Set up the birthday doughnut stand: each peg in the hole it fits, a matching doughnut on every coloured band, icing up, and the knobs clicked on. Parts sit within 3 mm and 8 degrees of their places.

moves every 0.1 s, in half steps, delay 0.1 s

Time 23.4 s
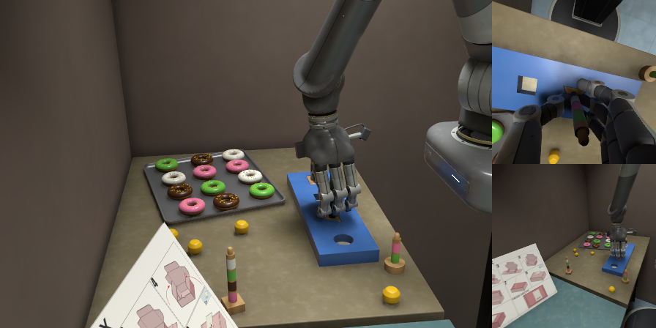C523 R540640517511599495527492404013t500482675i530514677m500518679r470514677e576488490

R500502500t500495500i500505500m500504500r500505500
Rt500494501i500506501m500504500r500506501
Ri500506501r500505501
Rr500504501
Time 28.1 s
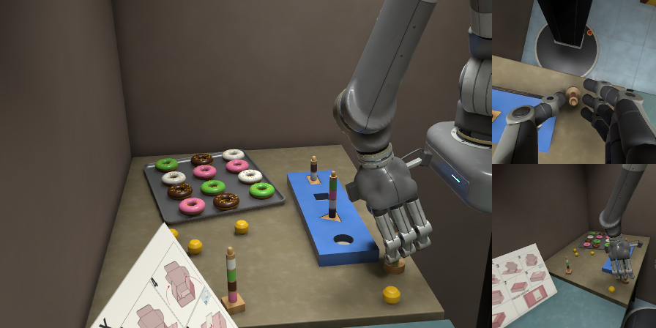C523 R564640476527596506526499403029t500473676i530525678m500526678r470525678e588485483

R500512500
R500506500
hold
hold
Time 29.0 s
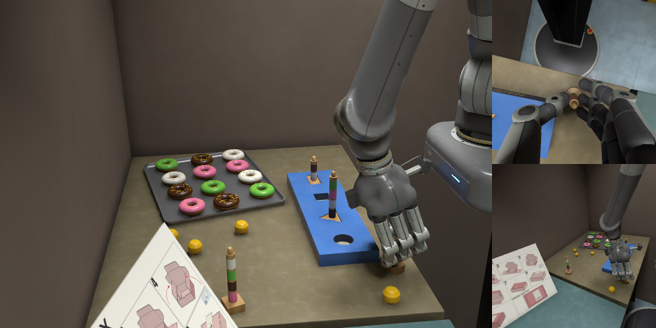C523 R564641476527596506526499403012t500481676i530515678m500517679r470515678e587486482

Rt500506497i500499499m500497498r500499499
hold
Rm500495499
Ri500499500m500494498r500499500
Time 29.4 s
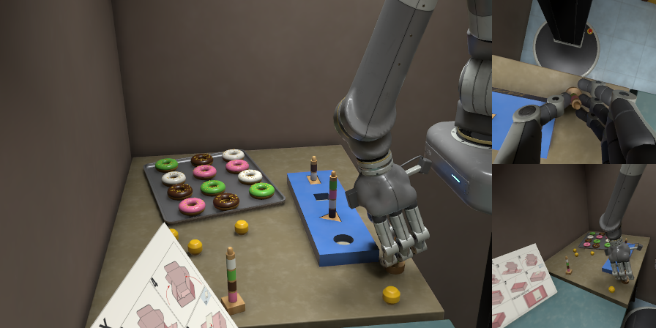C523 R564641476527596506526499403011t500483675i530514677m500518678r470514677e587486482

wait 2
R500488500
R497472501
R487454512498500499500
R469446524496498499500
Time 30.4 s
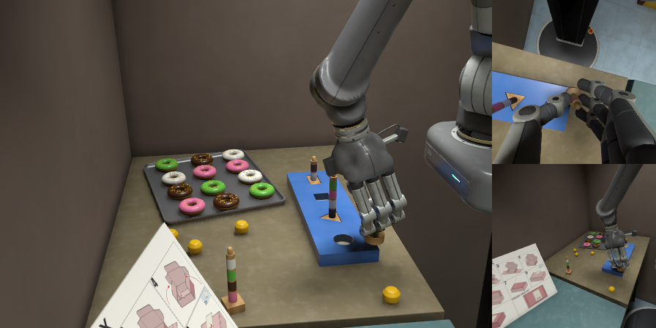C523 R551628486528596501526494404011t500483675i530514677m500518678r470514677e589483492

R456506536
R477514519500500500500
R491510505
hold
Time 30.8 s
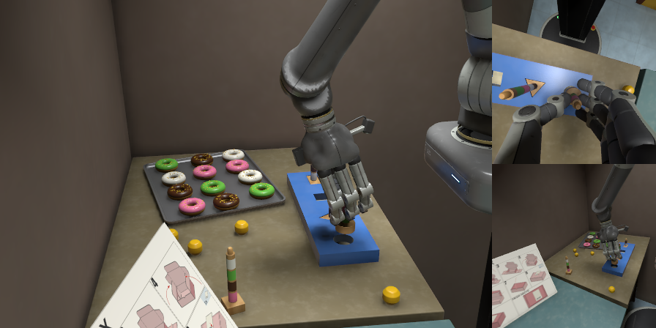C523 R542630493529596499526491404011t500483675i530514677m500518678r470514677e582485490

R502500501
hold
hold
hold
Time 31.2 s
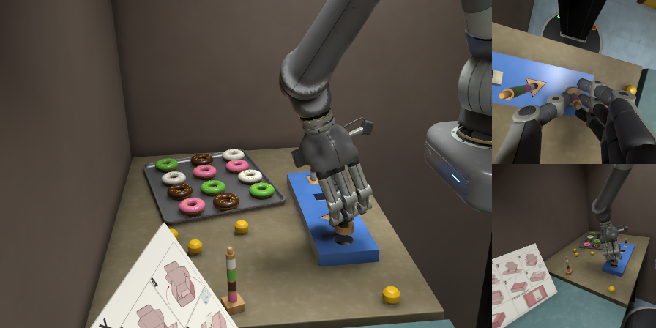C523 R542630493528596499526491404011t500483675i530514677m500518678r470514677e583485490

R500506500498500499500
R500512500
R500516500
R502516501
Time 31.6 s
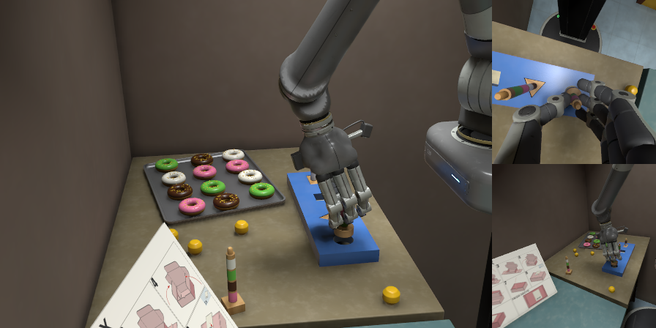C523 R542632493529596498526490404011t500483675i530514677m500518678r470514677e581486490

R502518501
R500518500497502501500
R500516500
R499516502500500500500
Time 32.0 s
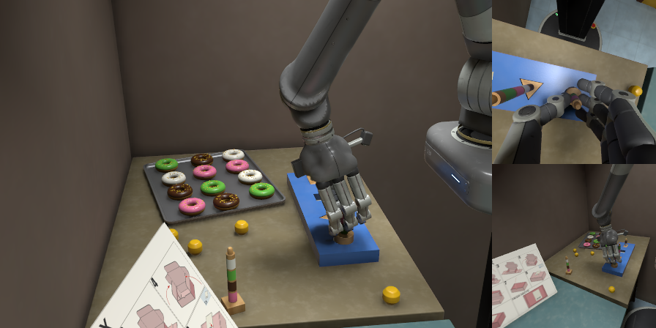C523 R543636493529596497525490404011t500483675i530514677m500518678r470514677e577488488

R498516499
R498514499
R502508501
hold
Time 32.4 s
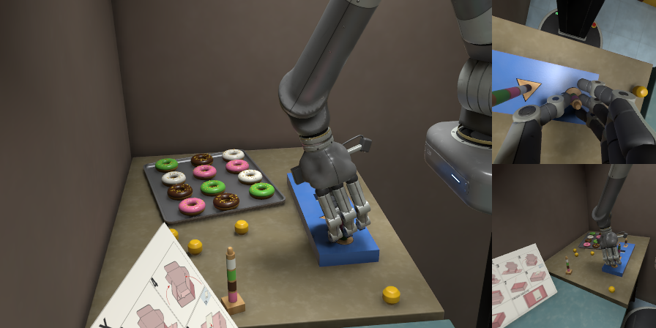C523 R542639493529596498526490404011t500483675i530514677m500518678r470514677e575489487

R500500500t500503500m500493498
hold
hold
hold
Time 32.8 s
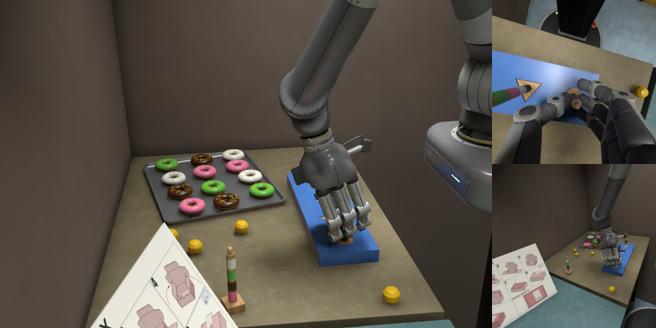C523 R542639493529596498526490404011t500483676i530514677m500517678r470514677e575489487

Ri500499500m500495498r500499500
Rt500501499m500498499
Rt500499500i500501500m500501500r500501500
Rt500497500i500503500m500502500r500503500
Rt500496500i500505500m500503500r500505500
Rt500495500i500505500m500504500r500505500
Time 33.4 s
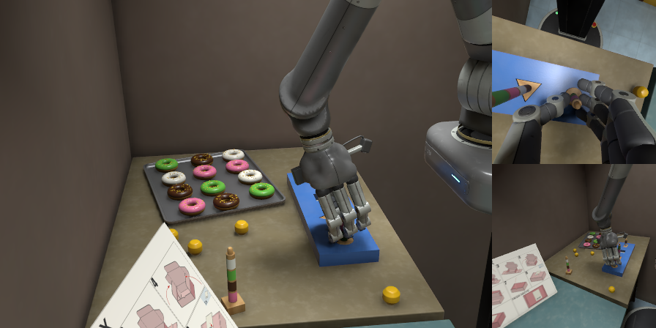C523 R542639493529596498526490404015t500481676i530516677m500519679r470516677e575489487

Rt500494500i500506501m500504500r500506501
Ri500505501r500505501
hold
hold
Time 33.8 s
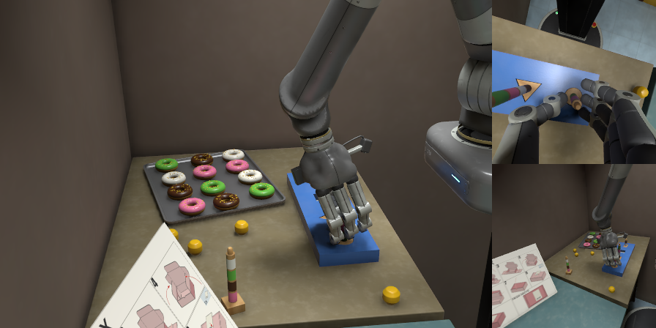C523 R542639493529596497526490404024t500476676i530522678m500523679r470522678e575489487

Rt500499500
Ri500501500r500501500
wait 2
R500490500
R498476499
R493456495499496502500
R485440488499492502500t500498500i500502500m500502499r500502500
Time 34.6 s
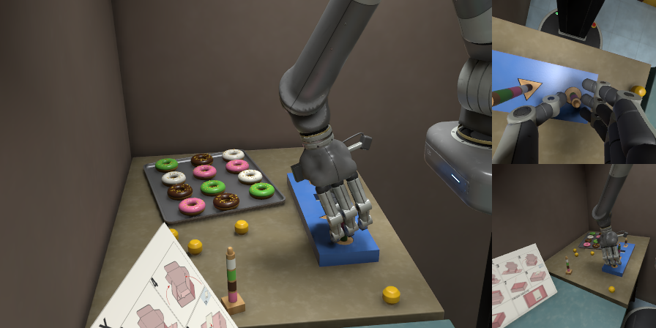C523 R542635493528596498526490404025t500475676i530523678m500523679r470523678e579487489

R466436472500482504500
R448444456501472509500i500502500m500502500r500502500
R439456448501468509500
R436466445498468510500
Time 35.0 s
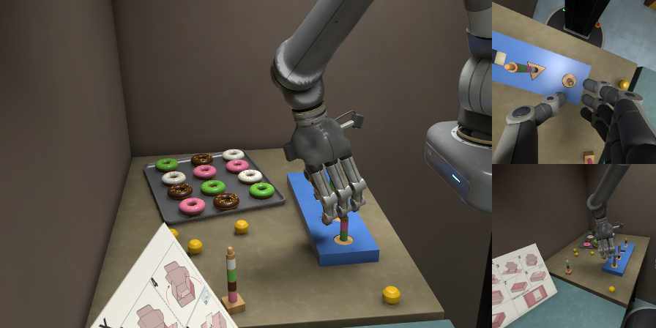C523 R535623488524597501539491408028t500473676i530525678m500525678r470525678e585484490

R432476443496468509500
R432482443496468509500
R432488443496468511500
R432490443496468511500
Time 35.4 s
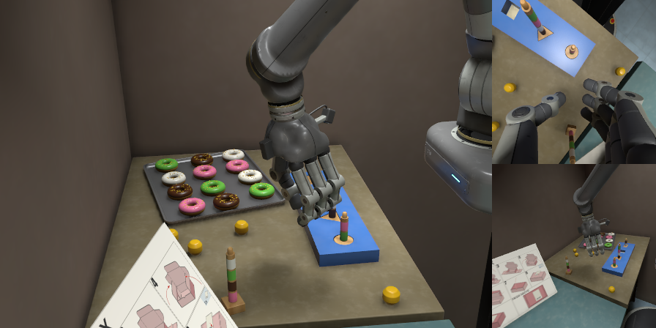C523 R518617474515599505563494423029t500473676i530525678m500526678r470525678e582487484

R433490446494468510500
R431490445492468510500
R431490445492468510500
R433492446492470510500
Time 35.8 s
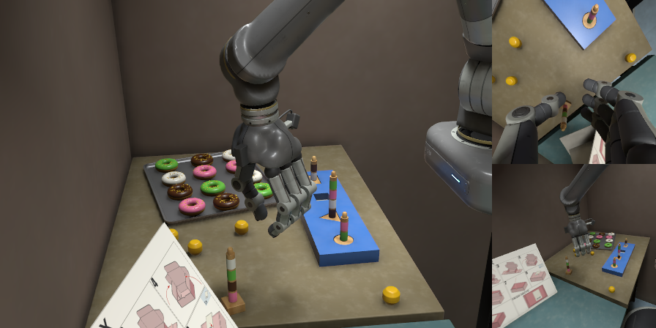C523 R502615462507600503581496441029t500473676i530525678m500526678r470525678e575491480

R440498451494474509500e473524475
R447502460495478507500e475524475
R464506471496488505500
R480508486497496503500
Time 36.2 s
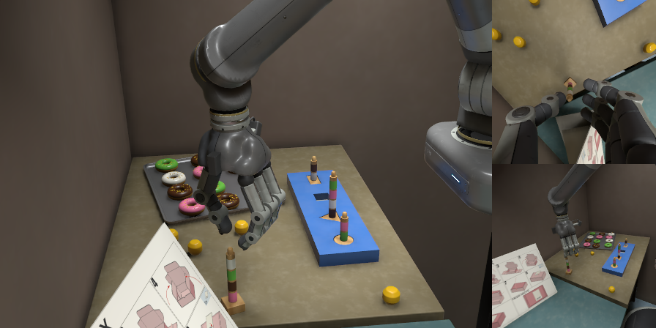C523 R489614451502600500590498457029t500473676i530525678m500526678r470525678e569496475

R493506495
hold
hold
R500500500
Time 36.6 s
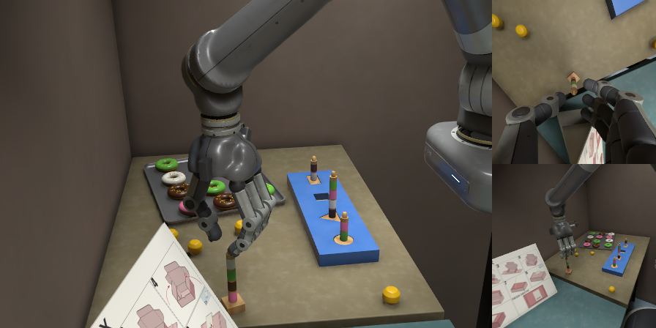C523 R488616450502600499591498458029t500473676i530525678m500526678r470525678e569497475

hold
hold
R500510500
R502522501e498510482
R500540500e494516472
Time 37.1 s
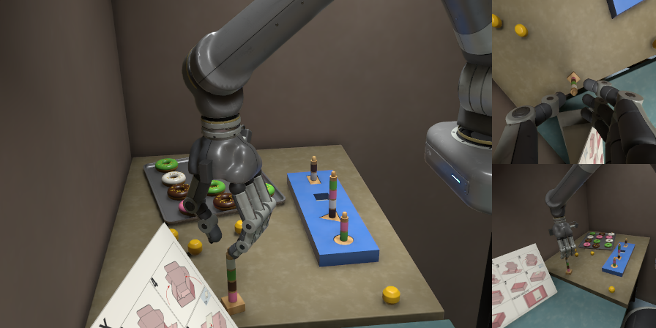C523 R488617450502600499591498458029t500473676i530525678m500526678r470525678e568497474

R501554498
R502564501
R502566501e481528473
R500564500e485532468
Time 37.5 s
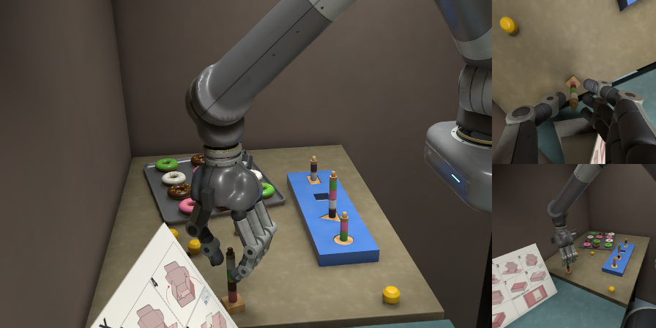C523 R488630450502600499591498458029t500473676i530525678m500526678r470525678e565501469

R500558500
R499542502
R500526500
R501514498
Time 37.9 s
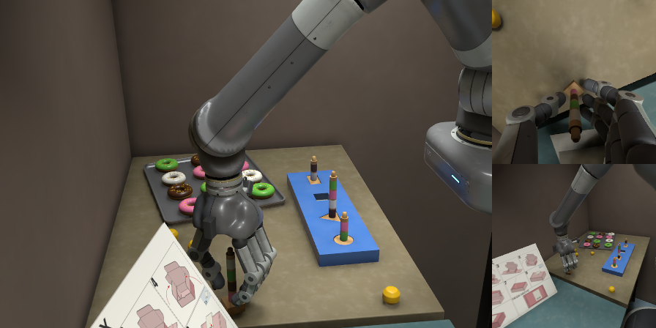C523 R488641450502600499591498458029t500473676i530525678m500526678r470525678e561508463

R500506500
hold
hold
Rt500504500i500496500m500495500r500496500
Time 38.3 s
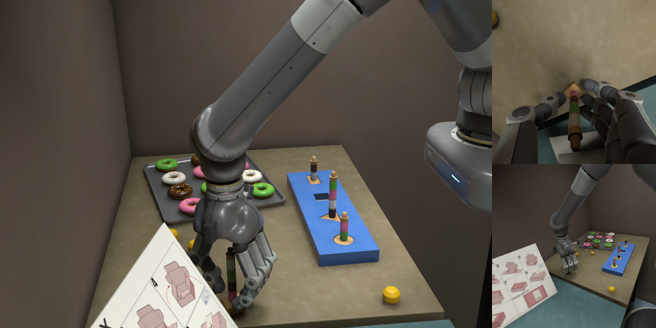C523 R488642450502600499591498458029t500473676i530525678m500526678r470525678e561509463

Rt500512500i500488500m500487500r500488500
hold
Rt500503499i500499499m500498499r500499499
Rt500506498i500498499m500497498r500498499
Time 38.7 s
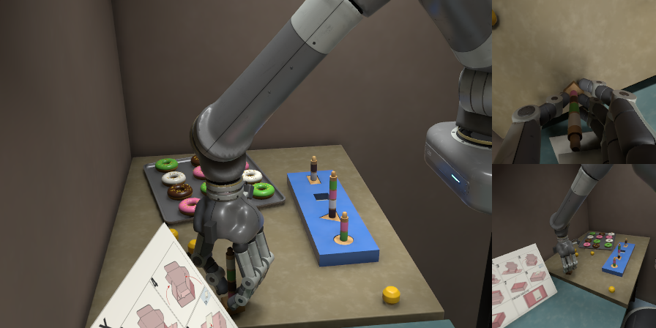C523 R488642450502600499591498458012t500481676i530515678m500517679r470515678e561509463

Rt500506497i500498499m500496498r500498499
hold
hold
Rt500504499
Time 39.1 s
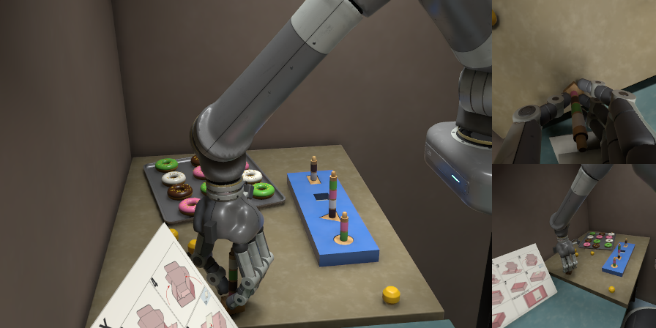C523 R488642450502600499591498458011t500483675i530514677m500518678r470514677e561509463

Rm500494498
hold
R500498500
R500488500
R503474503
R512458520500502500500
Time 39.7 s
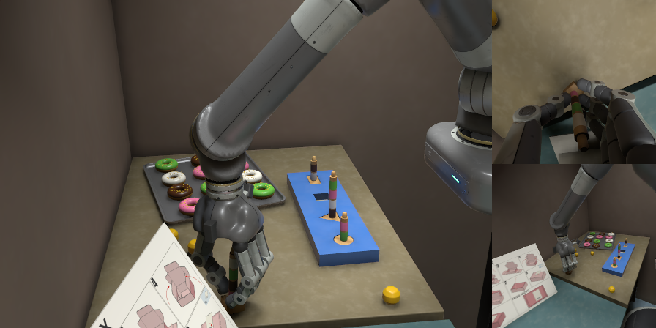C523 R488640450501600499591498458011t500483675i530513677m500518678r470513677e562507464

R521450538
R533450563501504498500
R543456583501508498500
R548464592501508498500
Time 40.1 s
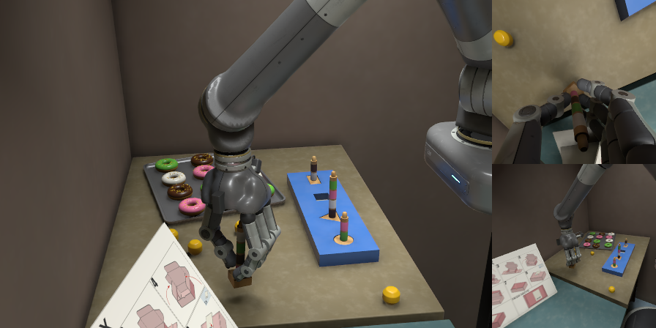C523 R494630461502600499590498455011t500483675i530513677m500518678r470513677e570497472

R551470593499508497500
R551476593499508497500
R551478595501508498500
R549478594501510496500
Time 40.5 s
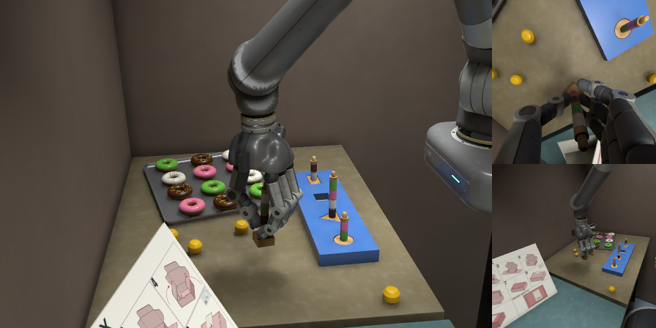C523 R504624479502600498587497451011t500483675i530513677m500518678r470513677e577490481

R551478595501510496500
R551478595501508498500
R551478595499508497500
R549478594500508496500
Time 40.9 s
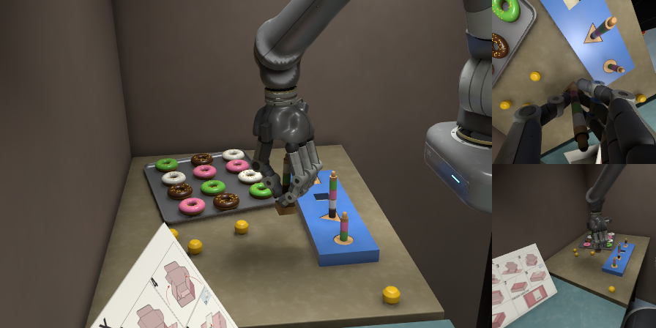C523 R517619502503600497583496444011t500483675i530513677m500518678r470513677e588483495

R549480594501508496500
R551486595501508498500
R551494595501510498500
R547514594501510498500
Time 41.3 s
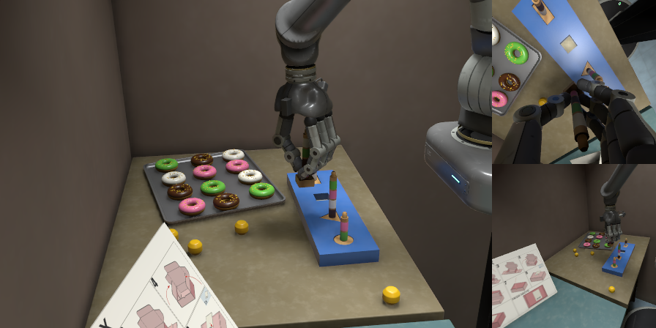C523 R529615523504600496579494439011t500483675i530513677m500518678r470513677e596480504

R542534585501508496500
R533552563
R520562538501504498500
R510554519
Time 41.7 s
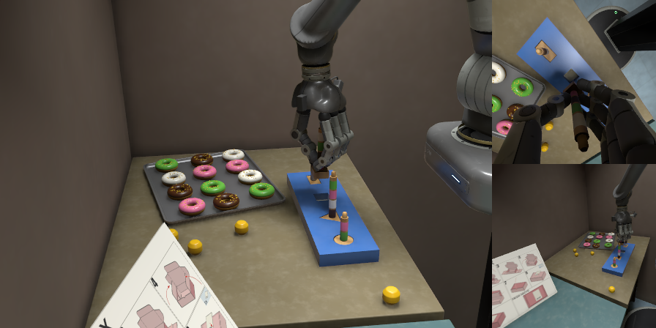C523 R537624539506600495576492435011t500483675i530513677m500518678r470513677e586482504

R502536507502500501500
R501516503
R500504500
hold
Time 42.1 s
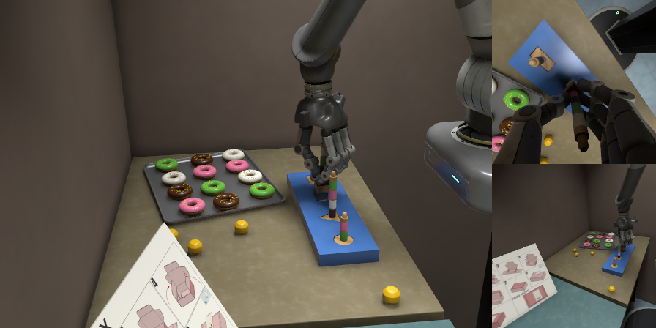C523 R538631540506600496575493434011t500483675i530513677m500518678r470513677e581484503

hold
hold
R501506498
R499512497498498499500
R498514499
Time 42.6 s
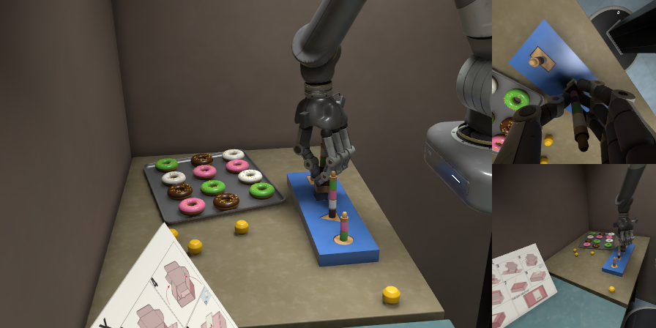C523 R538631540506600496575493434011t500483675i530513677m500518678r470513677e580484503

R500516500
R500516500
R500516500
R500516500500500500500
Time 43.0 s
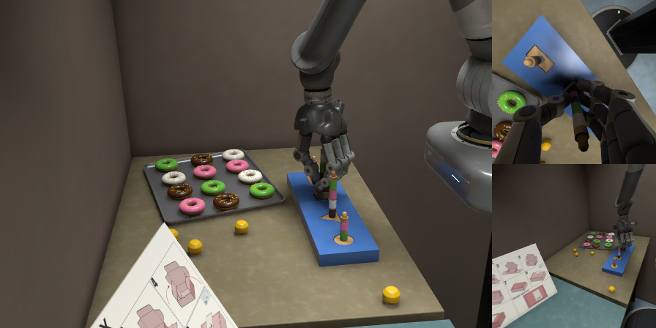C523 R538635540506600495576492435011t500483675i530513677m500518678r470513677e575487503

R500518500e483506506
R500516500e484506507
R500512500e488506504
R501508498e493504502
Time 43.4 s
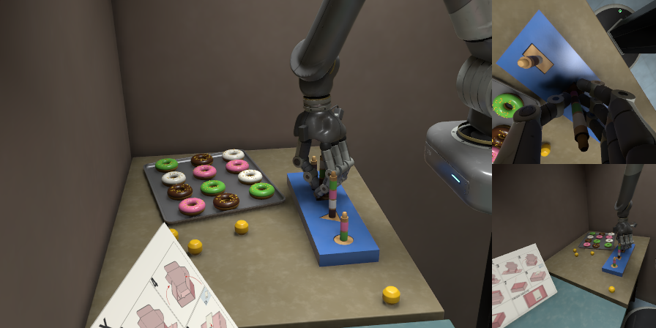C523 R538639540506600495576492435011t500483675i530513677m500518678r470513677e572488504

Re497502501
hold
hold
Rt500502500m500496499
